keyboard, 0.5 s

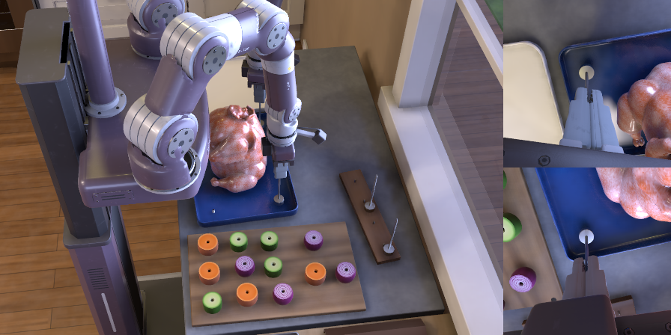R 71 1263 1073, 0 100 0, -12 0 99, 4. L 23 1262 1338, 1 100 1, -18 1 -98, 4. Base. Camera 2195, 0 76 65, 100 0 0

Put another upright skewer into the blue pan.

R> x3 L> w3 x4
